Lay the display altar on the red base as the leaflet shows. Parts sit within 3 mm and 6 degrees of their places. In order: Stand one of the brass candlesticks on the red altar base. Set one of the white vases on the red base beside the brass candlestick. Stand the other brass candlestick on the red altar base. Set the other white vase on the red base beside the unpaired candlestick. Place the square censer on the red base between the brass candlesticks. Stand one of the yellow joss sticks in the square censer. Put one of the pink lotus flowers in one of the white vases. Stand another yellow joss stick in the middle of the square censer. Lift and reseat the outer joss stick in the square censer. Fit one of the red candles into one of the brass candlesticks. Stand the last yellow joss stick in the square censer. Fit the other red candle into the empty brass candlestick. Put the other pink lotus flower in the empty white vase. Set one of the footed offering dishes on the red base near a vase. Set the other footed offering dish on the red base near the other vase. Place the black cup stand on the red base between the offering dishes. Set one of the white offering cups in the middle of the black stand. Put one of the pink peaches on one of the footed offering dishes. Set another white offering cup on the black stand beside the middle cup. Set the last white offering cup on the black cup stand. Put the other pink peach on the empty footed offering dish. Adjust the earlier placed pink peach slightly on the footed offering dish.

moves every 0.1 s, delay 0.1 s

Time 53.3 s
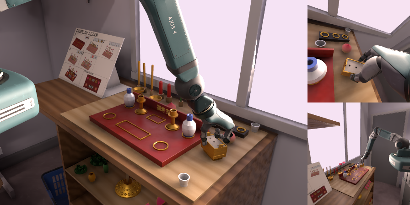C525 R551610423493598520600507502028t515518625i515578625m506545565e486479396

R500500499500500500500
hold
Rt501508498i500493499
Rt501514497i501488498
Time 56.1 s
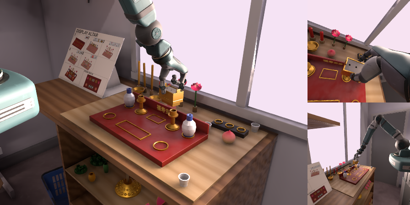C525 R515583462487598513591506540026t516520624i515577625m506545563e460456410

R474533529500492500500
R481539521500494500500
R490534513
R496524505501499500500
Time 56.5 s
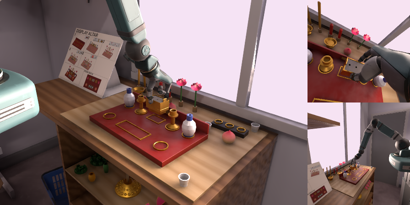C525 R507599471486598512587507549026t516520624i515577625m506545563e463466421

R498512501
hold
hold
hold
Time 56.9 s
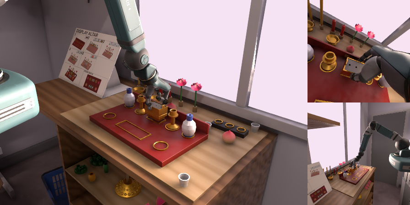C525 R506602471486598512587506549026t516520624i515577625m506545563e464469422

hold
hold
hold
R500499500
R499499501
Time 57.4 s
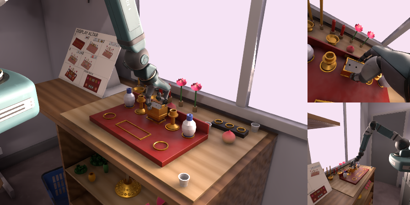C525 R506602471486598512587506549026t516520624i515577625m506545563e464469422

R499500501
R499501500
R500502500
R500504500
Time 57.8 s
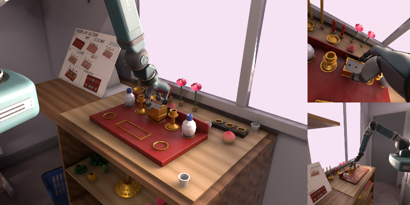C525 R506603472486598512587506549026t515520624i515577625m506545563e464470423

R500504500
R500503499
hold
R501502499
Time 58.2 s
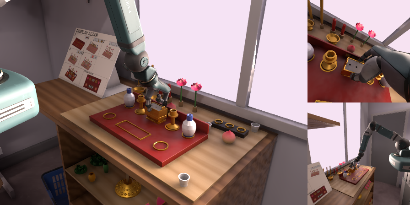C525 R506604472486598513587506549025t515521624i515578625m506545563e464470423

R501501499
R500500500
hold
R500501500
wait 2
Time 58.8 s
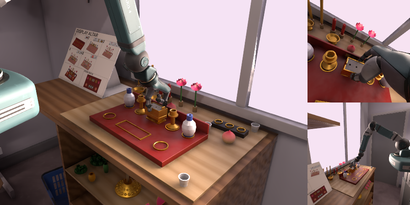C525 R506604472486598512587506549025t515521624i515578625m506545563e464471423

R500497500
R500493500
R501493500
hold
hold
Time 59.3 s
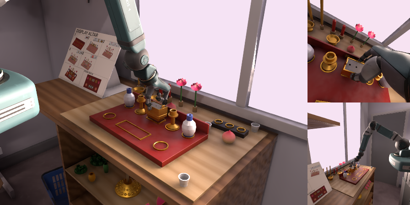C525 R506602472486598512587506549025t515521624i515578625m506545563e464469423

R500499500
hold
hold
hold
hold
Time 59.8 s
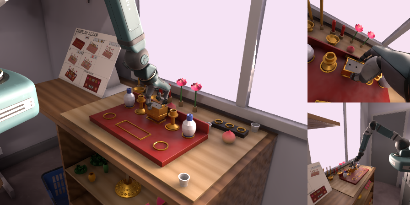C525 R506602472486598512587506549025t515521624i515578625m506545563e464469423

R499499500501499498500
R497499499502498497500
hold
R500500500501500499500
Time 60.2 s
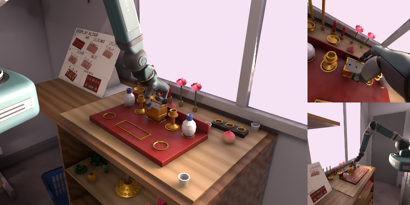C525 R505602472489598514586503550025t515521624i515578625m506545563e464469423

R501502500
R500504500
R500504500
R500503500
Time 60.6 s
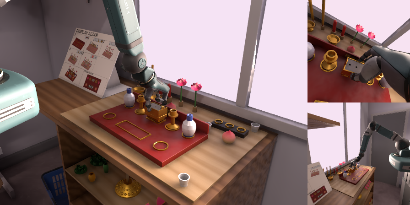C525 R506604472489598514586502550025t515521624i515577625m506545563e464471423

R500501499
hold
R500498500
hold
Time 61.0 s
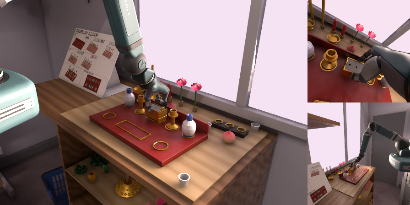C525 R506604472489598514586502550025t515521624i515577625m506545563e464471423

R500499501
hold
R500500500
hold
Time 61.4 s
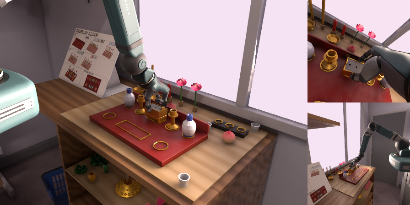C525 R506604472489598514586502550025t515521624i515577625m506545563e464471424

hold
R500500500t502512498i501487498
Rt500504500i500495500
Rt500499500i500501500
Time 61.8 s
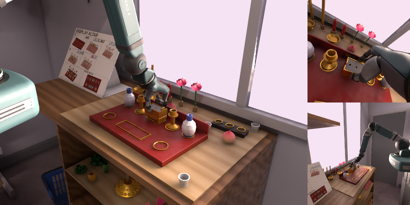C525 R506605472489598514586502550026t515520624i515578625m506545563e465471424

Rt500497500i500503500
Rt500496500i500505500
Rt501492500i500506500m500499505
Ri500502500m500498507
